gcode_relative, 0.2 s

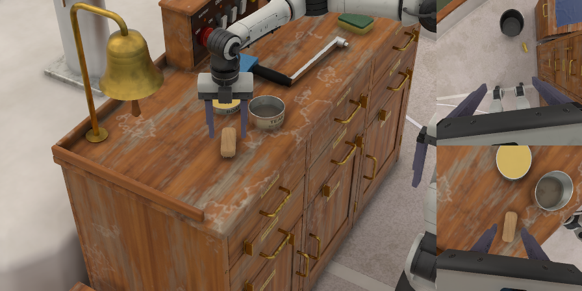R 370 -625 58, 0 0 -100, -51 86 0, 68. L 437 -56 192, 0 0 -100, 0 -100 0, 128. Camera 1519 146 1226, -62 -43 -66, -54 84 -4

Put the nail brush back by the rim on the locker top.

T1 G91 G1 X-1.4 Y-0.7 Z-17.8 A0.0 B0.0 C0.5 S67.6
